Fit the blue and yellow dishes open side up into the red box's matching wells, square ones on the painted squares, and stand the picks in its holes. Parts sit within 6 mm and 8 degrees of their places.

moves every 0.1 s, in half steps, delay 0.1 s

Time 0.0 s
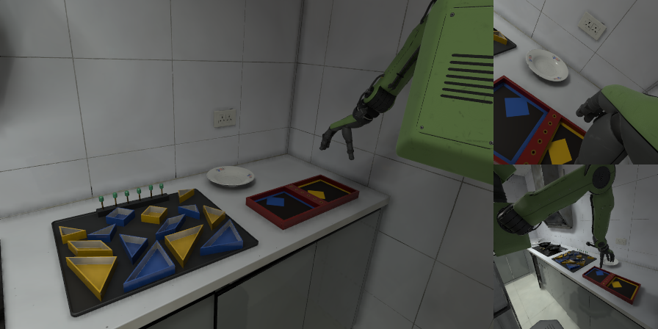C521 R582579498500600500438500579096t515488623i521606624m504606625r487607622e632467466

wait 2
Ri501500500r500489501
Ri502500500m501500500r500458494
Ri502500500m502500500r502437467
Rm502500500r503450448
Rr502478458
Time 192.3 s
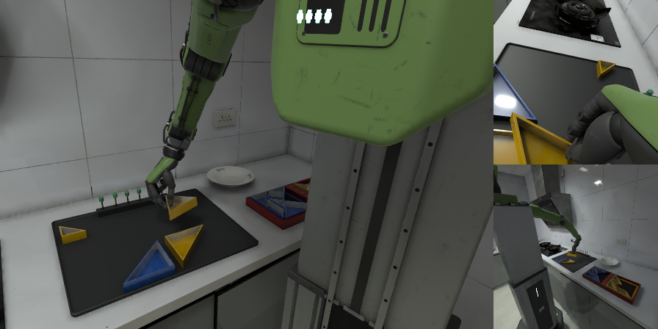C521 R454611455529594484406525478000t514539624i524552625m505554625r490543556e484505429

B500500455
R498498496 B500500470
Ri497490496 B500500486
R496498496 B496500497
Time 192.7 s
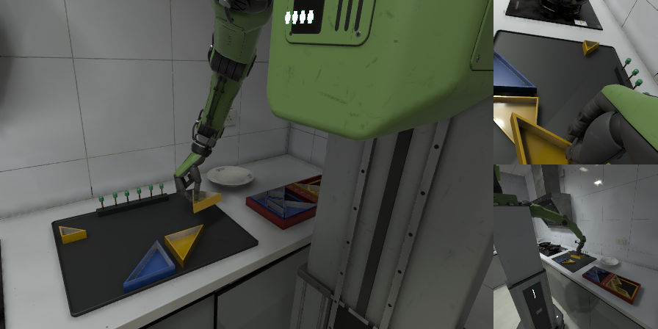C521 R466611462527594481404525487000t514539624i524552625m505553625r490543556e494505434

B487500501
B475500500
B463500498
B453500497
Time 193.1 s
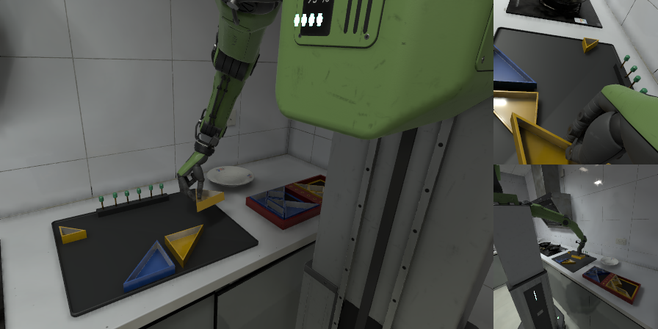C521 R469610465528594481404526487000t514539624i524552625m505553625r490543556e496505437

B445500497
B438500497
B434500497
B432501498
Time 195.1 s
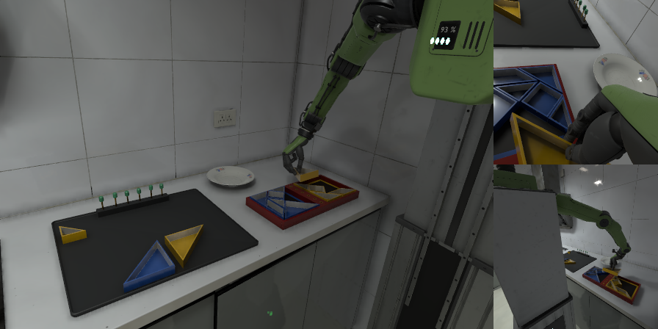C521 R564611529522594475404525509000t514539624i524552625m505553625r490543556e585505495

B488501434
R499498498 B490501443
B492501457
R497498499 B494501474
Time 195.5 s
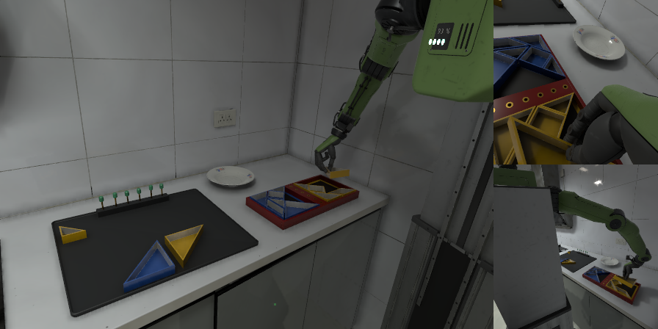C521 R591611535518594472406525524000t513539624i524551625m505554625r490543556e604505498

R495498498
R492498497
hold
hold
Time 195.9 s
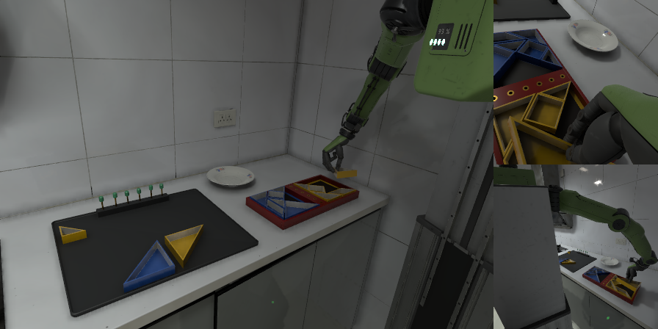C521 R596611536517594472407525527000t513539624i524551625m505554625r490543556e610505499

hold
hold
R487500509500508500500 B500500500
R471500517502516499500
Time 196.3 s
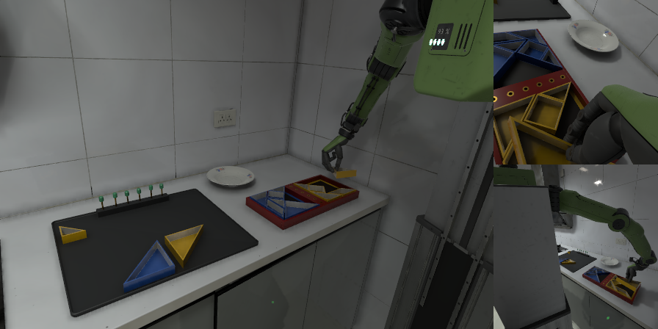C521 R595611536517594472407525527000t513539624i524551625m505554625r490543556e610505499

R454500528504524498500
R443500533505530497500
R434502538507538496500
R433502536508542494500t503519492i497491496
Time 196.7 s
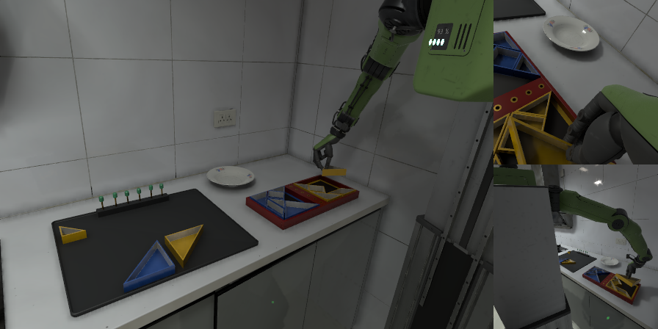C521 R585611542513595471414526544000t513539624i524551625m505554625r490543556e606505500

R444500531510544493500
R462498522508542494500
R479498513506534495500
R490498507505526497500
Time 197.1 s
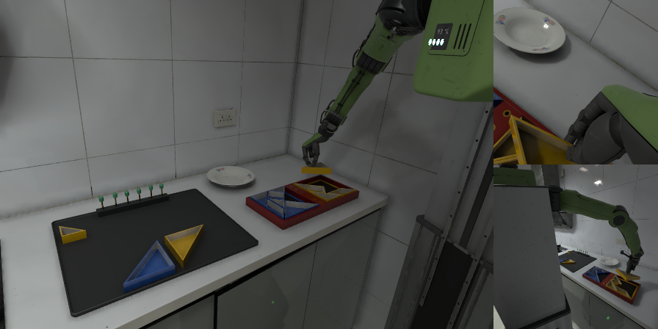C521 R574611548509596473433526570000t513539624i522551625m505554625r490543556e601501503

R497498504
R498498501500504500500
hold
hold
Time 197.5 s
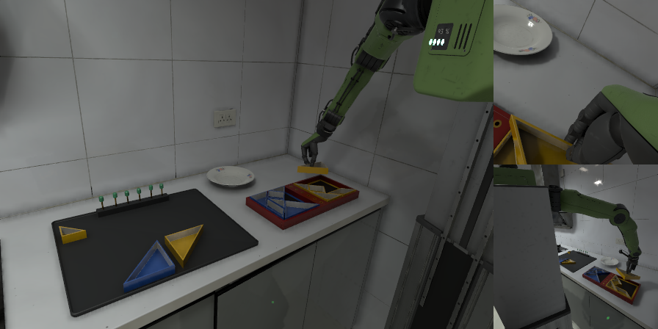C521 R574611549507596474439525576000t513539624i522551625m505554625r490543556e600500504

R498512501507506501500
R496526502514510502500
R496530502516510501500
R497528499513510500500
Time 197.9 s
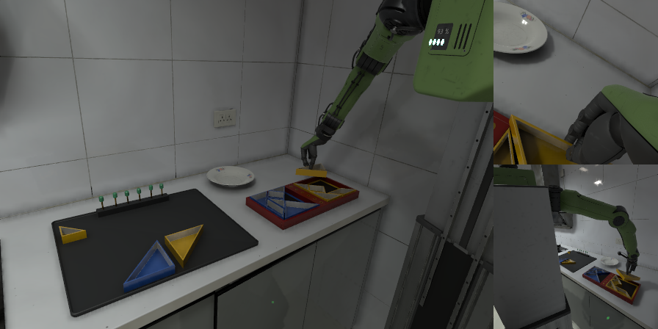C521 R573615549506598481443519580000t513539624i522551625m505553625r490543556e602503502

R497524499512510501500
R496522497511508499500
R499520498507504501500
R501520497504502500500
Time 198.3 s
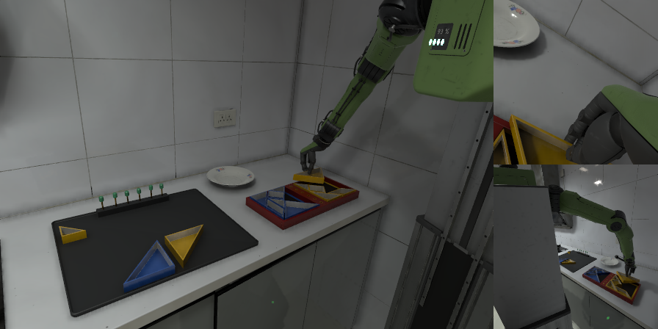C521 R573620550505599488448513584000t513539624i522551625m505553625r490543556e603507501

R503512496
R504504494500500500500
R505498493497500499500
R505498493
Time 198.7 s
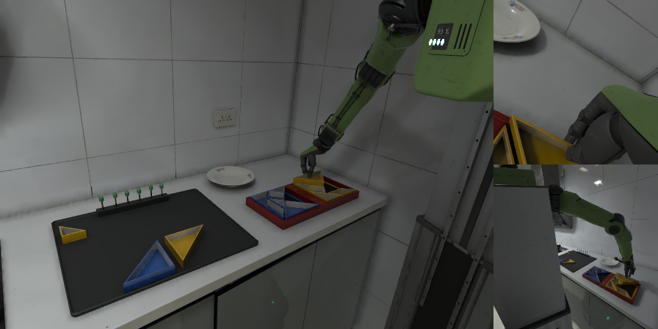C521 R573622549504599488448512585000t513539624i522551625m505553625r490543556e603511499

R504500494
R503504496i499491497
R501506497
R500508500501500502500
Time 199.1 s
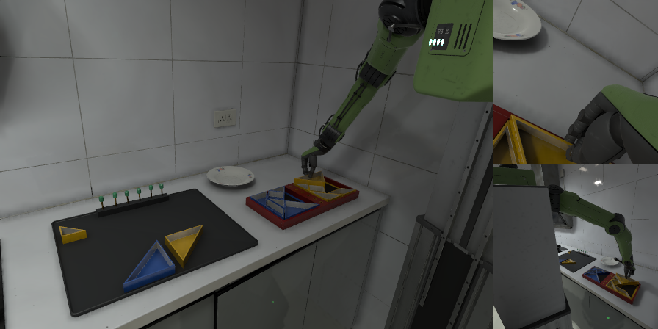C521 R574623548504599488448512585000t514539624i523551626m505554625r490543556e604511498

R498510501
R498510501503500501500i497490495
hold
hold
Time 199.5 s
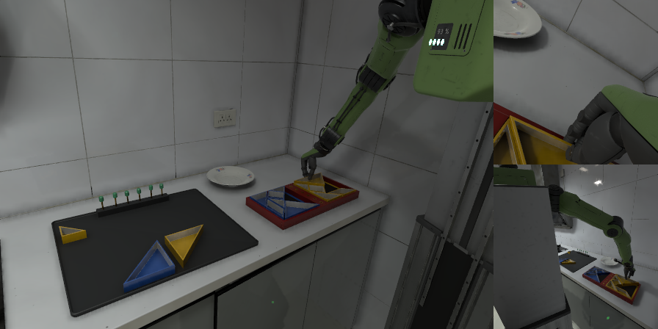C521 R573625548503599489448511585000t514539624i523551625m505553625r490543556e604514497

Ri498492496
hold
Rt502515495i499494498m500494497
Rt501505498i500498499m500498499
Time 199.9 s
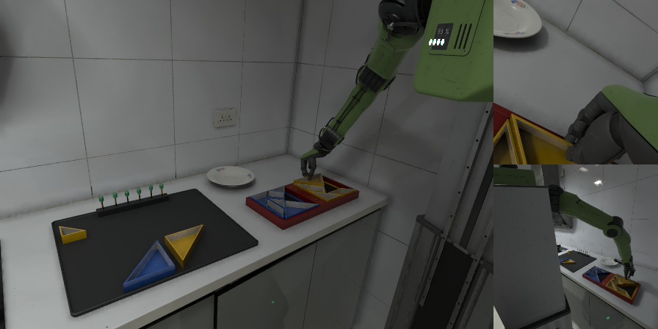C521 R573625548504599490448511585000t514539624i523551625m505553625r490543556e604514497

Rt500499500i500501500m500501500
R500500500t500498500i500502500m500502500
Rt500498500i500503500m500503500
Rt500497500i500505500m500504500
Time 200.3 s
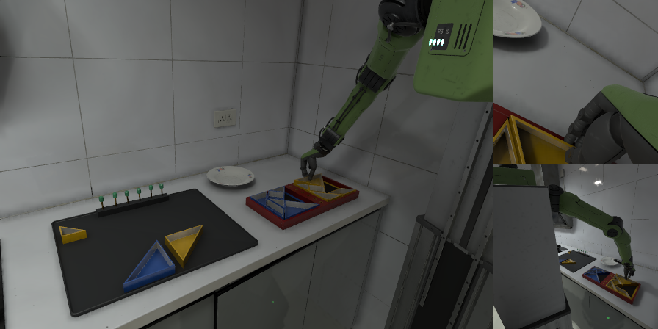C521 R573625548504599490448511585003t513536624i523553625m505556625r490543556e604514497

Rt501497500i500509500m500505500r500498504
Ri500509501r500499505
Ri501508501m501502501r500500507
Ri501503501m501501501r500499506
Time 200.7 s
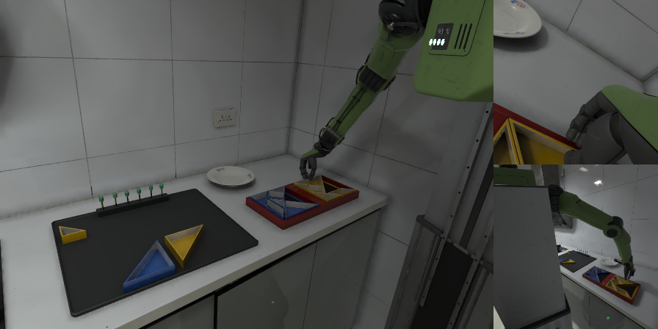C521 R574625548504599490448511585012t514533624i523562625m505560624r490542560e604514497

Rt501500500i501499500r500499505
Ri500497500m501502501r500499503
R499500498
R499492498m500503501
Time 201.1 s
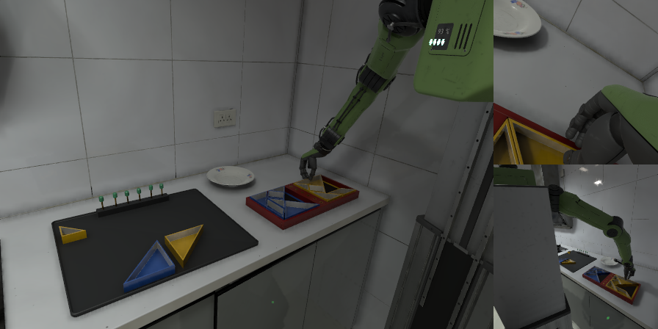C521 R574625548504599490448511585012t515533624i524561626m506559625r490541566e604514497

R500482500497500499500m500503501
R498466501496500497500m500501500
R496456502496498496500m500499500
R480458505497486495500
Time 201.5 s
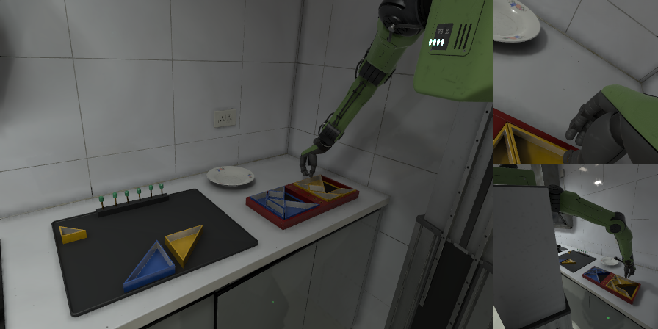C521 R573619549506599487448514584013t515533624i524561626m507562626r490541566e603506501

R463464512501472493500
R444466517507458492500
R433466518510450493500
R428466518510446493500
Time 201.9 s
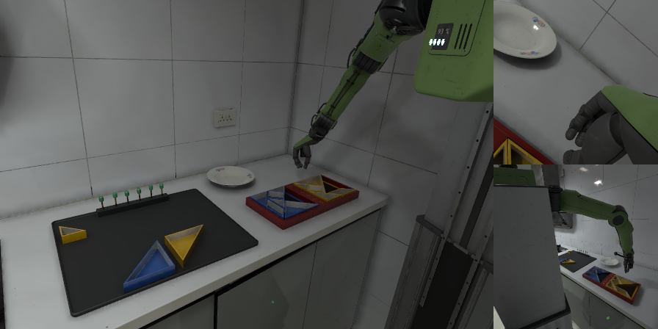C521 R563612552514599494428515568013t515533624i524561626m507561626r490541566e596500505

R428464516513442494500
R428462516513440494500
R430462513513440494500
R436464510513442494500
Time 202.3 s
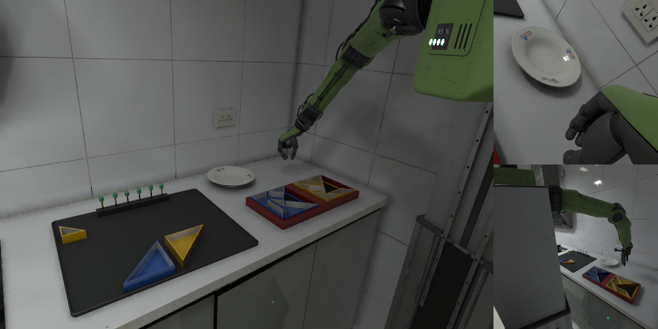C521 R548604556518598509407514534013t515533624i524561626m507561626r490541566e587497507

R440464506515444495500
R449468506513448495500
R457470504512454496500
R470478502510464497500
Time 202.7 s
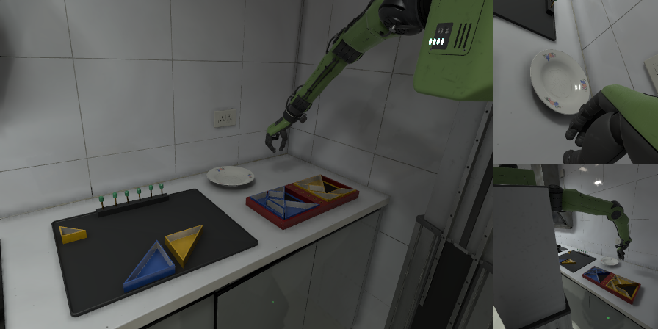C521 R537597558515596525401516498013t515533624i524561626m507561626r490541566e580494507

R478484500508474498500
R488490499504486498500
hold
R500500500
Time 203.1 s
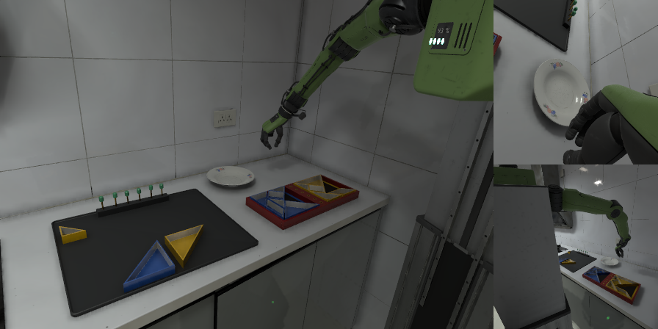C521 R534595558513594530403518487013t515533624i524561626m507561626r490541566e579492508

R500502500500500500500
B500500501
B502500509
B505500523
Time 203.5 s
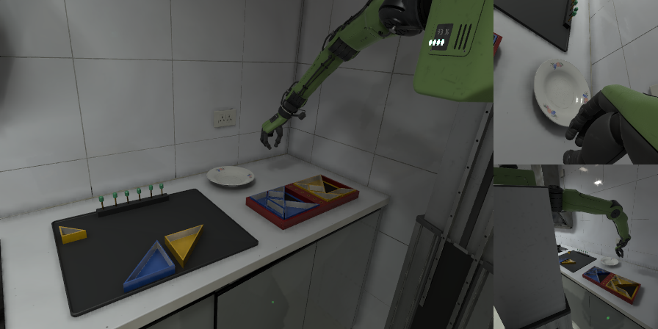C521 R533595557513594530403518486013t515533624i524561626m507561626r490541566e577492507

B508500541
R494498496 B511501555
R493498495 B513501565
B515501570
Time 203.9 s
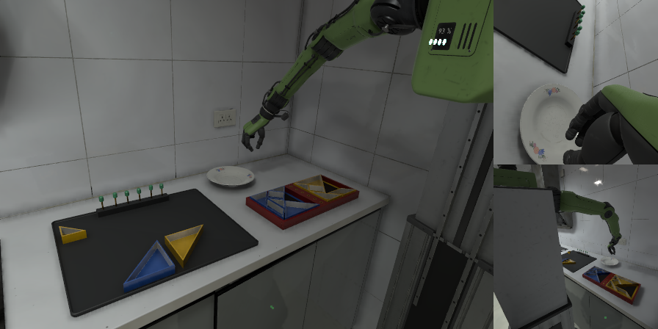C521 R504595543508595532406518472013t515533624i524561626m507561626r490541566e556492500

B515501571
B514501568
B512501560
B509501547
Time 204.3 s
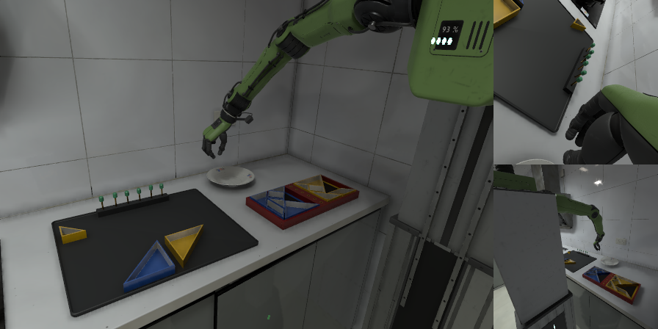C521 R474595519503594533412518456013t515533624i524561626m507561626r490541566e535492488

B506500532
R504500504 B503500515
R507500505 B505500504
B513500499
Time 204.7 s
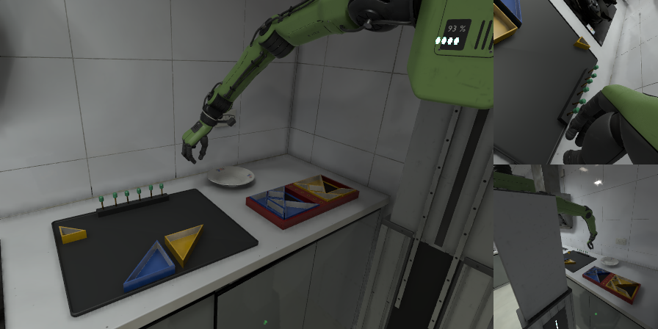C521 R462595507500594533416518449013t515533624i524561626m507561626r490541566e523492479

B524500499
B535500499
B545500499
B553500498
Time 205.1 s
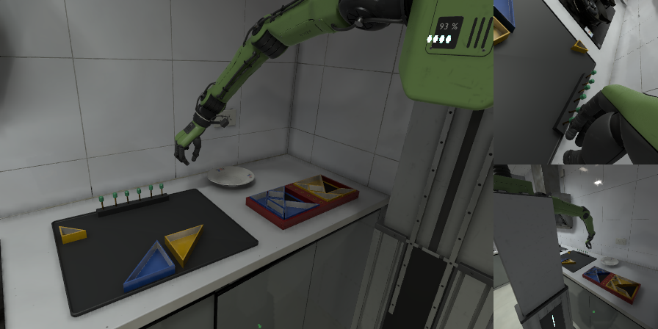C521 R454595501500595533416518449013t515533624i524561626m507561626r490541566e516492474

B560500498
B565500498
B569500498
B570500498
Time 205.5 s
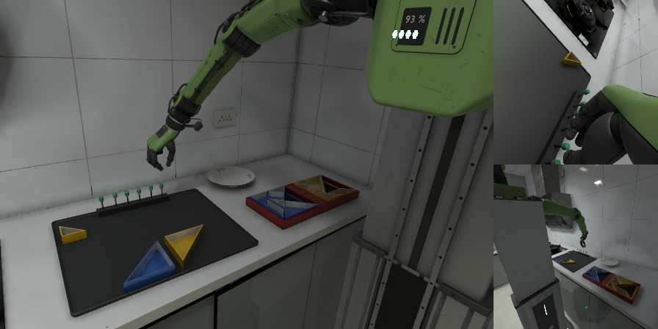C521 R434595486500595533416518449013t515533624i524561626m507561626r490541566e498492459

B569500499
B567500499
B563500499
B558500499
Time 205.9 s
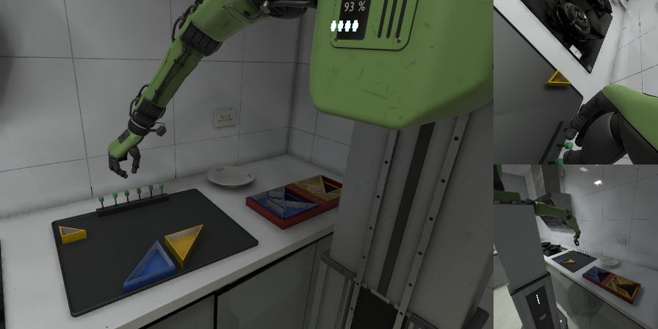C521 R412595468500594533416518449013t515533624i524561626m507561626r490541566e475492441

B550500499
B542500499
B532500500
B521500500
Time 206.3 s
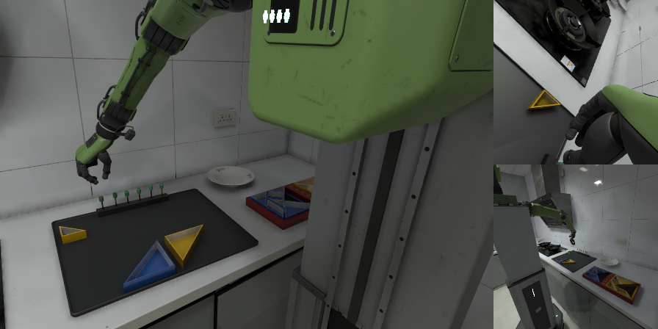C521 R396595456501594533416518450013t515533624i524561626m507561626r490541566e458492428

B510500501
B508500508
B516500521
R498498496 B524501532
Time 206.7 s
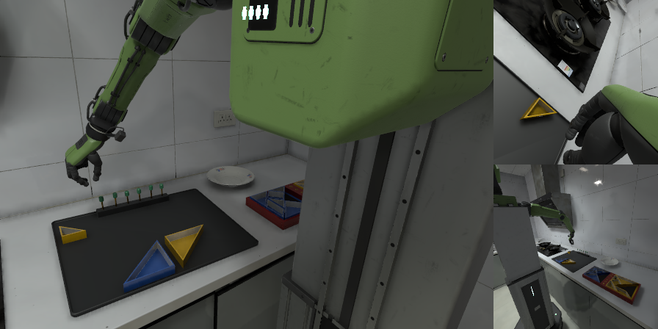C521 R392595452500595533416518449013t515533624i524561626m507561626r490541566e453492424

B523501529
B512500515
R506498504
hold
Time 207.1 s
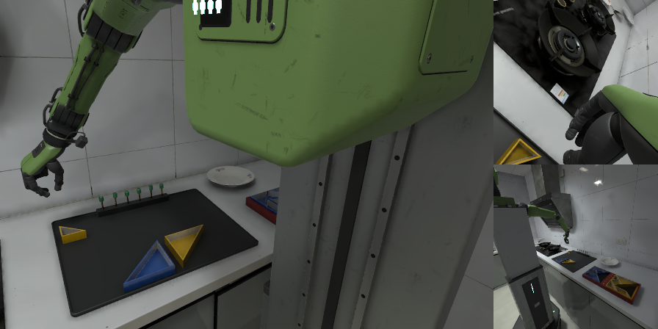C521 R376595435499594533420519443013t515533624i524561626m507561626r490541566e440492413

hold
R499500498
hold
hold
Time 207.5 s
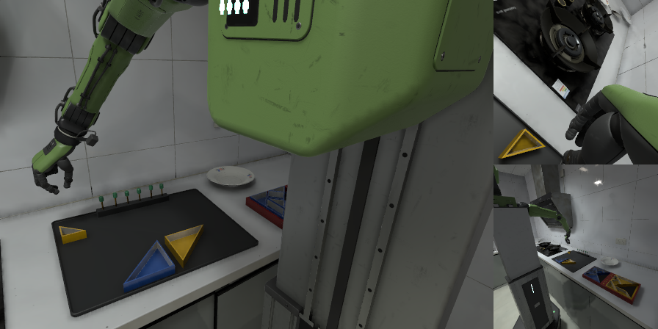C521 R378595438498594533419518444013t515533624i524561626m507561626r490541566e441492413

hold
hold
hold
hold
